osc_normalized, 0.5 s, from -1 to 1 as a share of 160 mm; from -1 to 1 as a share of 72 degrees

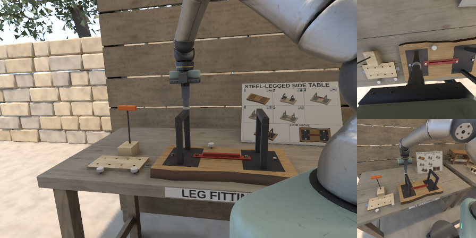R 660 -47 227, 0 0 -100, -66 -75 0, 0. Camera -85 379 355, 86 -45 -22, -47 -88 -4

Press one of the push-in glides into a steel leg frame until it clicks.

[-0.001, 0.001, -0.089, 0.000, 0.000, 0.000, 1.00]
